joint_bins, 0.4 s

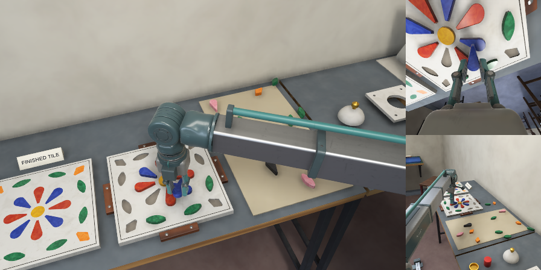R joints -49 93 176 181 0 -93 87, 586 615 65, 0 0 -100, -62 -78 0, 26. Torso joints 557. Base. Camera 69 776 780, 65 -30 -70, -46 -89 -4

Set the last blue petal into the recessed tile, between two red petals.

125 125 148 147 128 130 171 45 128 128 128 128
